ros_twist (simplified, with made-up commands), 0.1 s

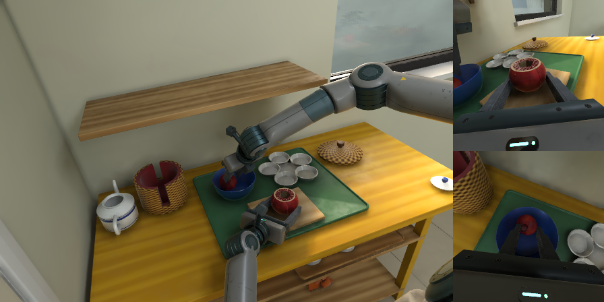R 792 113 71, 58 -1 -82, -2 -100 0, 40. L 588 54 38, 36 -89 -26, -93 -38 0, 85. Base. Camera 85 535 697, 73 -43 -53, -55 -83 -10

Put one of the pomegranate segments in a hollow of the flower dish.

right_twist: {linear: {x: -0.170, y: -0.038, z: 0.139}, angular: {x: -0.02, y: -0.05, z: -0.17}}
right_gripper: {position: 0.040}
left_twist: {linear: {x: 0.000, y: 0.000, z: 0.000}, angular: {x: 0.00, y: 0.00, z: 0.00}}
left_gripper: {position: 0.080}
cmd_vel: {linear: {x: 0.000, y: 0.000}, angular: {z: 0.00}}
